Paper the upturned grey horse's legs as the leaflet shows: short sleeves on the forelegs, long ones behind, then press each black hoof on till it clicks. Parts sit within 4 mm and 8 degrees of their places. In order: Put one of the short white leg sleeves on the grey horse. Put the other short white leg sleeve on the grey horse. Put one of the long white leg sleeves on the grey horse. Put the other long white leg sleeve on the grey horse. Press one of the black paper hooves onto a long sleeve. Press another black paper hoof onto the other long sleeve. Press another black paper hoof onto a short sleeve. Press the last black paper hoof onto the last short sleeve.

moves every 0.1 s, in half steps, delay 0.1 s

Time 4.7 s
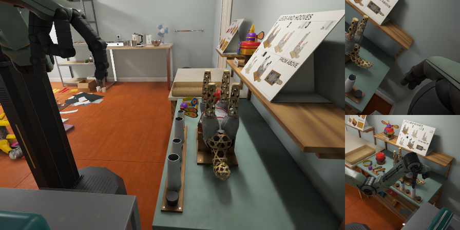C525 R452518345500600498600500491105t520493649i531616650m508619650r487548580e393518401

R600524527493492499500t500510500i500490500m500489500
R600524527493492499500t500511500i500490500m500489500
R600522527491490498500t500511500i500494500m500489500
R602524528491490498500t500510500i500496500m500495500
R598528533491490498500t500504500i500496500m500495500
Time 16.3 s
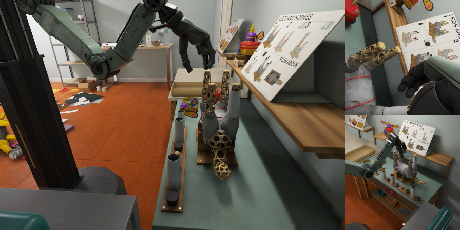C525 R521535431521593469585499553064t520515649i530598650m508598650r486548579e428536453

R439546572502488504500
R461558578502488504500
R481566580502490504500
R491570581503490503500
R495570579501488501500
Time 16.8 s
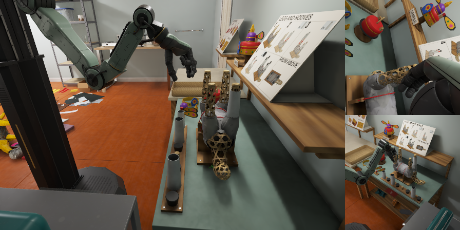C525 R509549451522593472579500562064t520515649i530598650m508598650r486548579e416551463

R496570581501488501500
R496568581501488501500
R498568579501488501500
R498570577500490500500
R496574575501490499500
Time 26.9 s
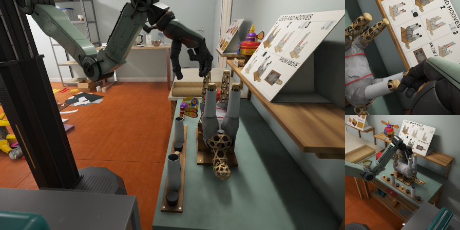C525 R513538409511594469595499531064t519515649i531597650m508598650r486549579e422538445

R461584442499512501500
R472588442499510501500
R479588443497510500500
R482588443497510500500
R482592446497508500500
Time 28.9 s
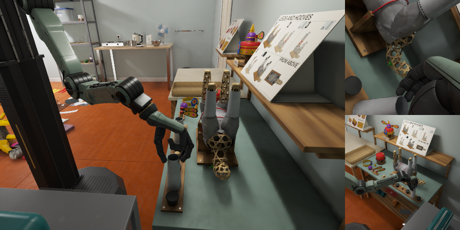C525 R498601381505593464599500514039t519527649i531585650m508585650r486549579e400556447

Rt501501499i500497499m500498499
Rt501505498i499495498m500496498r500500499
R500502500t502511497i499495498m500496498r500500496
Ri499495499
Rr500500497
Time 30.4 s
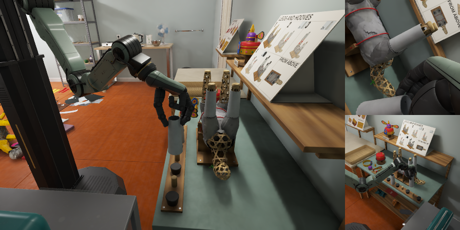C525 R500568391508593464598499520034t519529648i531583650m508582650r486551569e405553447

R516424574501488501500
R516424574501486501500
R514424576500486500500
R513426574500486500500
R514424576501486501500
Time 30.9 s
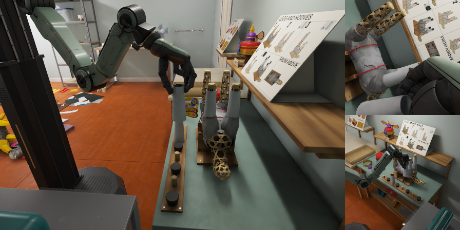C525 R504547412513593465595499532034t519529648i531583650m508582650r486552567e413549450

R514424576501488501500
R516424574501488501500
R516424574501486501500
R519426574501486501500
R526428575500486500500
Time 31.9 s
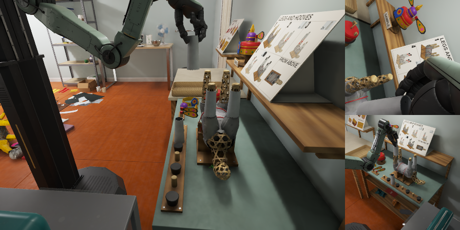C525 R521512451519593469584501554035t519529649i531583650m508582650r486552567e439526461

R598498538500492497500
R596500537500492497500
R592500536500492497500
R583500530501492496500
R569500525501494496500
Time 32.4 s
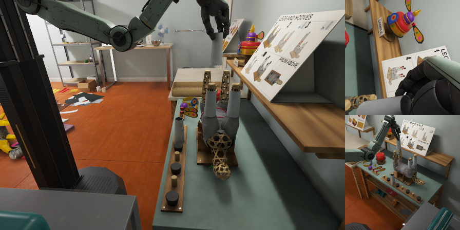C525 R548511462520593471580501560035t519529649i531583650m508582650r486552567e449509468

R546500515498496496500
R520500508
R504500501
hold
R500500497501500499500
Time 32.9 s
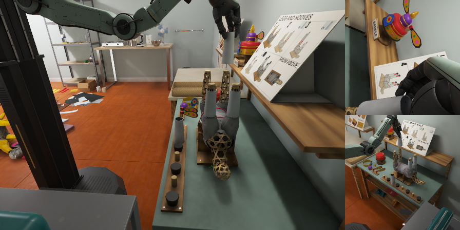C525 R558510467522593471578501563035t519529649i531583650m508582650r486552567e453500470

hold
hold
R503526500501500501500
R503552500503500503500
R503572500503500503500
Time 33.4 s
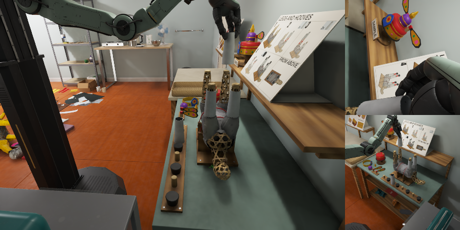C525 R558512466523593472578500563035t519529649i531583650m508582650r486552567e452502470

R503582500
R500590500
R499592499
R500592500
R500588500
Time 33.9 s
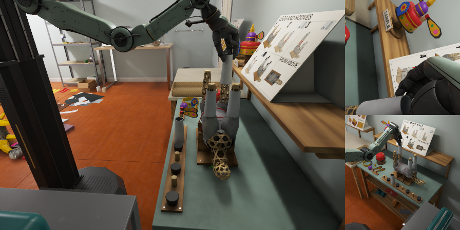C525 R559535466521594473578500563035t519529649i531583650m508582650r486552567e448513470

R500576500
R500558500t501508498i500496499m500498499
R499540501t500503500i500499500m500499500
R499528501t500499500i500501500m500501500
R500516500
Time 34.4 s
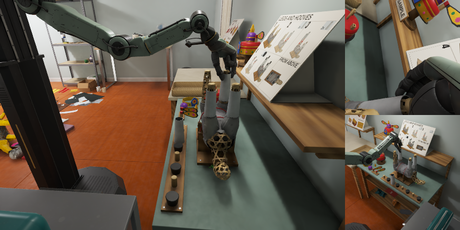C525 R559554466521594473578500563035t519529649i531583650m508583650r486552567e444521471

Rt500499500i500501500m500501500
Rt500499500i500501500m500501500
Rt500497500i500503500m500503500
Rt501493500i500507500m500507500r500499504
Rt501495500r500499506
Ri500504500r500499506
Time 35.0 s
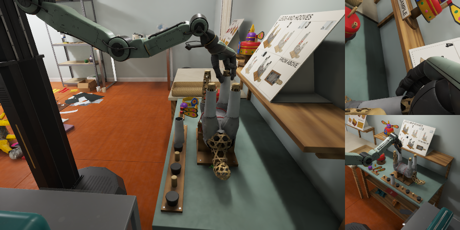C525 R559556466521594473578500563044t518524649i531587650m509587650r486551568e444522471

R500494500t500501500i500499500m499500500r500499507
R500470500t500498500i500502500m500503500r500499506
R500440500t500494500i500506500m500506500r500498505
R500420500t500493500i500507500m500507500
R494416500
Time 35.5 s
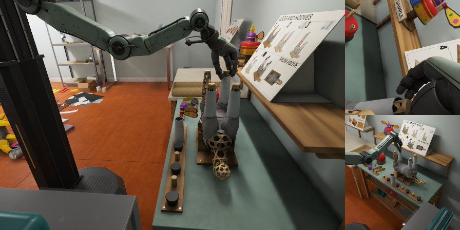C525 R559550466522594473578500563054t519519649i531593650m508593650r486549578e445519471

R472426498
R446446499
R428474499
R416498499500502503500
R409510498
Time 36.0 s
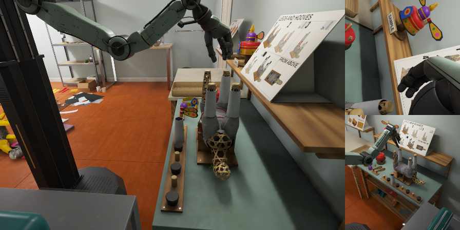C525 R549533466523594473578499563064t519515649i531597650m508598650r486548579e443522470

R402510497500502503500
R398516496500504503500
R396528494
R405546488500502503500
R424568479500504503500
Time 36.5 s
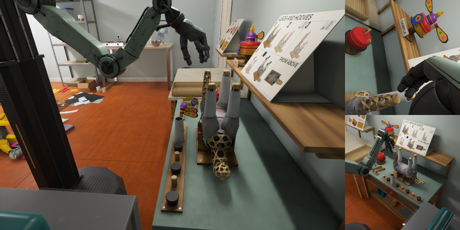C525 R522536466522594473579499561064t519515649i531597650m508598650r486548579e428542470

R444588473
R462600470502504504500
R475604469500504503500
R480602468
R483602471500502500500
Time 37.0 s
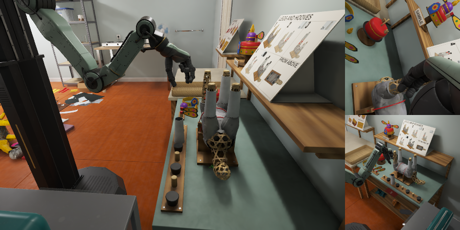C525 R508560458520594472581500559064t519515649i531597650m508598650r486548579e409557470

R486604477500504500500
R491600483
R494586492
R497560497
R499526499
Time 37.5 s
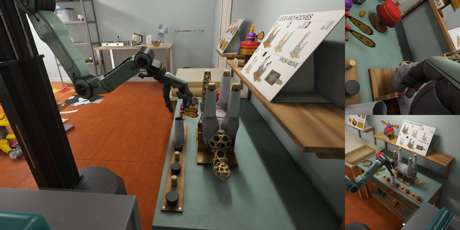C525 R504587453519594472582500557064t519515649i531597650m508598650r486548579e396564471

R500504500
hold
hold
R500522500t500505500i500497500m500497500
R500542500t500508500i500493500m500493500
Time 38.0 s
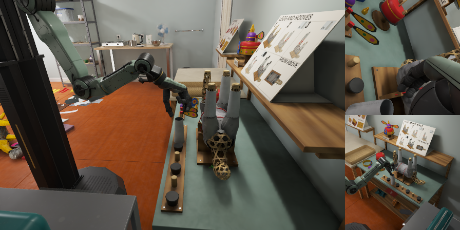C525 R504590452520594472582500557064t519515649i531597650m508598650r486548579e394565472

R500546500t500510500i500490500m500490500
R501540501t500511500i500489500m500489500
R499534501499500499500t500511500i500489500m500489500
R499528501t500509500i500494500m500495500
R500516500t500498500i500499500m500495500
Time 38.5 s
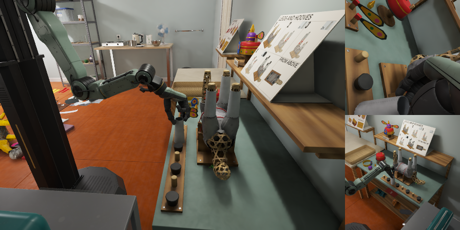C525 R504602453520594471582500557036t519528649i531583650m508583650r486548579e391566473

Rt501503499i499497499m500499499
Rt501507498i499495499m500497499r500501498
Rt502513497i499494498m500497498r500500496
R500496500t501511498i499495499m500496499
R500468500t501511498i499494499m500495499r500500497
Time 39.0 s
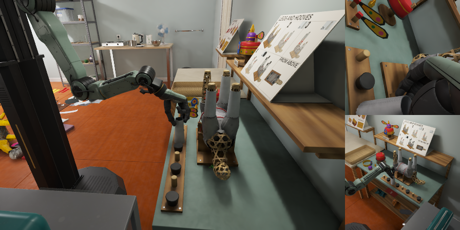C525 R504603453520594471582500557035t519529649i531583650m508583650r486549577e391567473

R500436500i499493499r500500497
R501410501r500500497
R503396503r500501497
R505388507r500501497
R508390512501498501500
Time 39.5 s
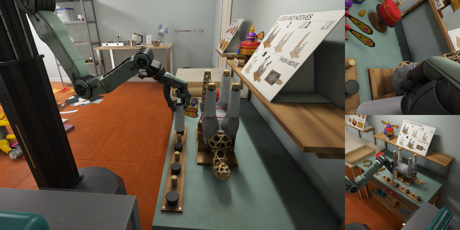C525 R505582453520594471582500557034t519529649i531582650m508582650r486549572e396564471

R512392516r500501497
R513390518500498500500
R514390521500498500500
R514392521500496503500r500502498
R515390522
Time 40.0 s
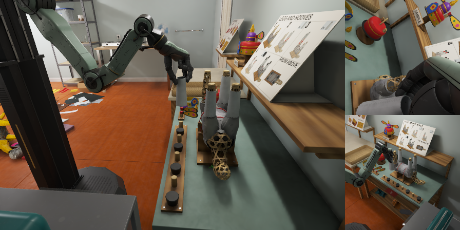C525 R508552458521594472581499559034t519529649i531582650m508582650r486550569e411556469

R515392522501498501500
R515392522500498500500
R519394520500496500500
R538402521
R557416520500498500500
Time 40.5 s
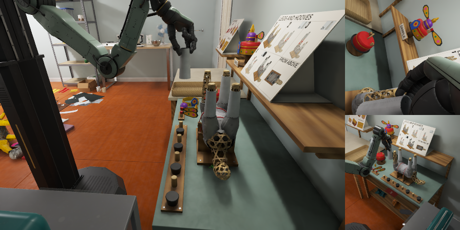C525 R513522464521594472579500561034t519529649i531582650m508582650r486552567e430539467

R580442519500496500500
R594466516
R588486510
R570496507
R538500503
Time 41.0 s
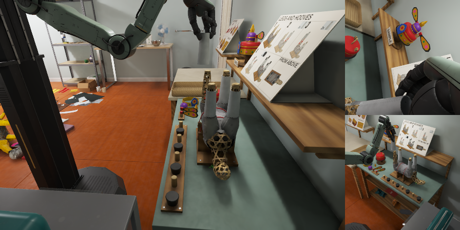C525 R534511468520594473578501562034t519529649i531582650m508582650r486552567e445519470

hold
hold
hold
hold
hold
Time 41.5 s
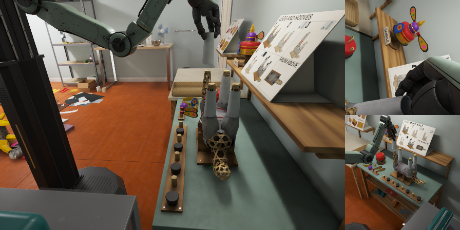C525 R537511468522594473578500562034t519529649i531582650m508582650r486552567e446517470

R500502500
hold
hold
R501500499
hold
R500500500
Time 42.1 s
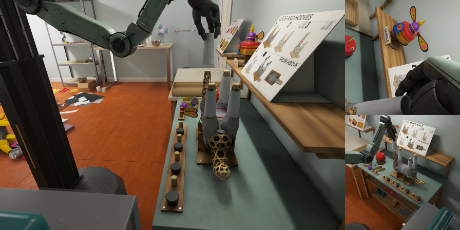C525 R538511468522594473578500562034t519529649i531582650m508582650r486552567e446517470

R499514501
R500538503501500501500
R501562501
R501576501
R500586500
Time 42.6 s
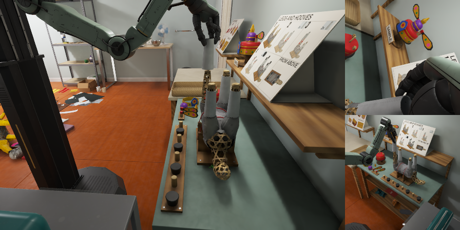C525 R538519468521594474578500562034t519529649i531582650m508582650r486552567e443522470

R500590500
R499592499
R499592501
R499582501
R500566500
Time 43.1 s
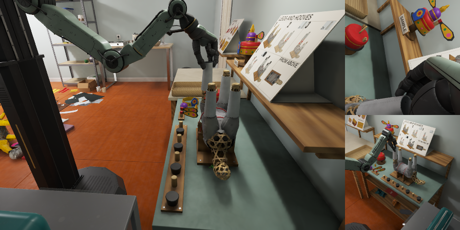C525 R538543468521594474578500562034t519529649i531582650m508582650r486552567e434535472

R500548500t501505499i500497499m500497499
R500534500t499500500i500499500m500499500
R499522501t500499500i500501500m500501500
hold
R500502500t501500500i500502500m500502500
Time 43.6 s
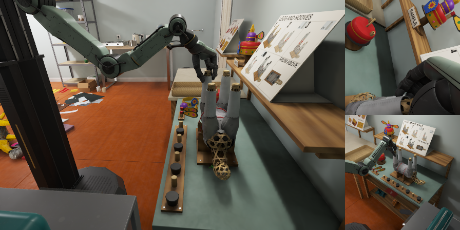C525 R538556469521594474578500562037t519527649i531583650m508583650r486552567e430540473

Rt500499500
Rt500495500i500505500m500505500r500500501
Rt500493500i500507500m500507500r500498505
Rt501495500r500499506
Rt501499500m500503500r500499506
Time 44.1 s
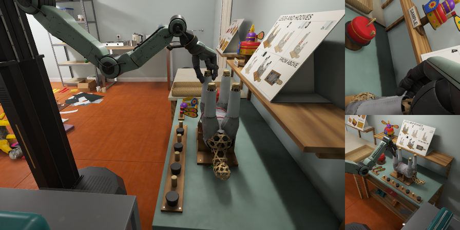C525 R538556469521594474578500562049t519521649i531589650m508589650r486551570e430541473

Rr500499506
R499498501i499500500r500499505
Rr500498505
R500498500
hold
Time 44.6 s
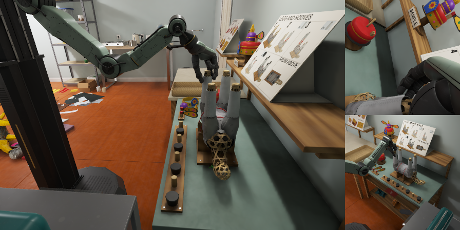C525 R538556469521594474578500562051t519522649i531591650m508591650r486549578e430541473

hold
R499470499t500499500i500501500m500501500
R499436499t500495500i500504500m500505500
R500416500t500493500i500506500m500507500
R494418500
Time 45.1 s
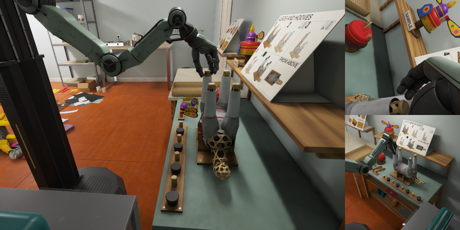C525 R538547469521594473578500563055t519519649i530593650m508594650r486548579e432538472

R470430503500498500500
R441452505
R415492506500498500500
R404526507
R414562505500498503500
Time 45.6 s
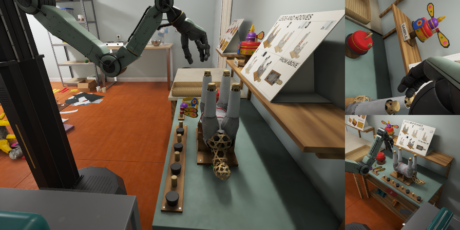C525 R523535470523594474577499564064t519515649i530597650m508598650r486548579e431539472

R434584504
R456602503500498503500
R475610501
R484610499501498501500
R487610499500498500500
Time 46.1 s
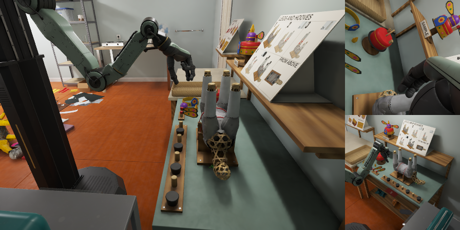C525 R510560470523594474576499565064t519515649i530597650m508598650r486548579e412556474

R489610500500498500500
R489610500500498500500
R489610500
R490610499500498500500
R493608499
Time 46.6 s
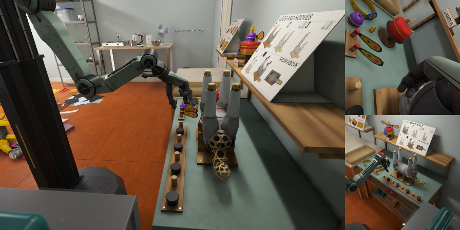C525 R507591470522594475575500566064t519515649i530597650m508598650r486548579e396565476

R494606500
R497590500
R499570501
R499538501
hold
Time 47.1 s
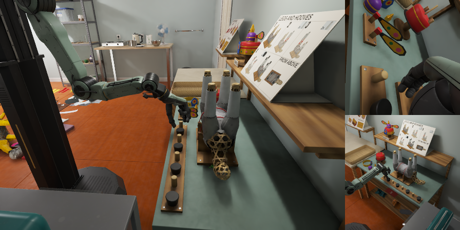C525 R506615470522594475575500567064t519515649i530597650m508598650r486548579e390567477

R500500500
hold
R500502500t500504500i500498500m500498500
R500518500499500499500t500506500i500495500m500494500
R500534500t500507500i500493500m500493500
R500538500t500508500i500492500m500491500
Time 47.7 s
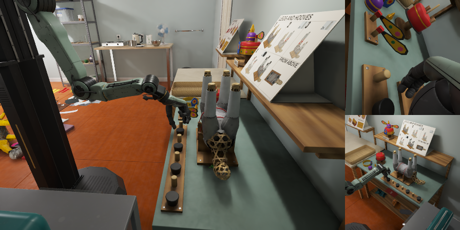C525 R506617470523594474575500567059t520518649i530595650m508596650r486548579e389568477

R501532499t500509500i500491500m500491500
R501528499t500510500i500490500m500489500
R500524500t500510500i500493500m500494500
R499514501t500498500i500499500m500494500
R497506500t501510497i500494498m500495497r500500499
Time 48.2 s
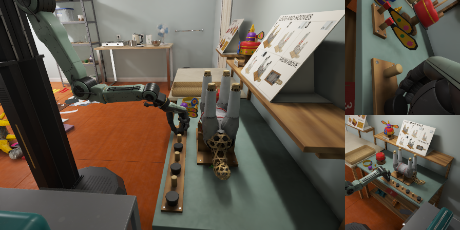C525 R506625470523594474575500566036t519528649i531583651m508583651r486548579e389568477

Rt502521494i499488497m500490496r500500496
R500502500t503532490i498485495m500487494
Rt503530491r500500496
Rt504530491i498485496m499486495r500500497
R500484500r500500497
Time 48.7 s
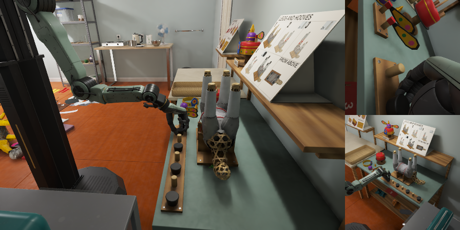C525 R506626470523594474575500567032t519530648i531581649m508581649r486548575e389568478

R500454500t503526493i499486497m499487496r500501497
R501424499t503520495i499489498m500490497r500501497
R501404499t503522494i498488497r500501497
R503396500t503525493i498487496m500489496r500501497
R506394500t503528492i497485496m500487496r500501497
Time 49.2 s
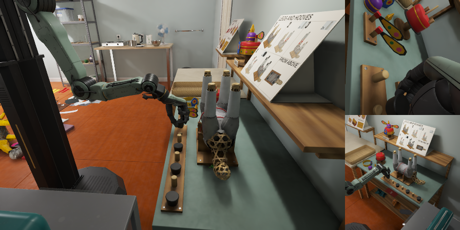C525 R506611470524594474575499567032t519530648i531581650m508581650r486549571e389568477

R508392500t504530491m500487495r500501498
R511392500r500502499
R511394500499502501500
R511392500
R511392500501502501500
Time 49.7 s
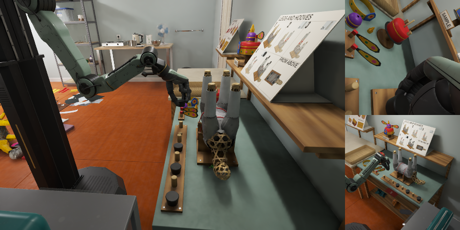C525 R508582470524594474575500566032t519530648i531581650m508580650r486552568e399564476

R513392501
R514392499500502500500
R514392499
R523396499500502503500
R540404498
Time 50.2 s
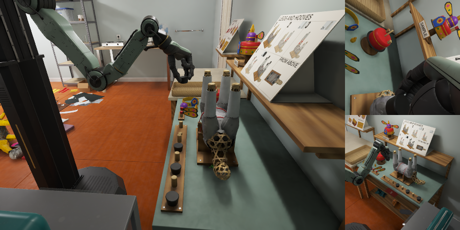C525 R511553470524594474576499565032t519530648i531581650m508580650r486552568e414554473

R561422496500502500500
R583446492
R597468492
R602486493
R599498493500502497500
